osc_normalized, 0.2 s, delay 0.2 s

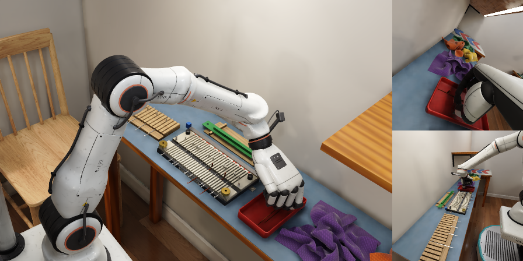R 590 -204 19, 4 -8 -100, -5 -100 8, 0, tips 25 57 154, 27 75 156, 9 64 89, -15 60 80, -31 60 72. Base. Camera -181 -648 936, 53 57 -62, 77 -63 8

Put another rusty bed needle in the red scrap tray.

[-0.001, 0.002, 0.023, 0.000, 0.000, 0.000, 1.00, 0.000, -0.007, 0.004, 0.000, 0.013, 0.004, 0.000, 0.000, 0.000, 0.000, 0.000, 0.000, 0.000, 0.000, 0.000, 0.000, 0.000, 0.000]
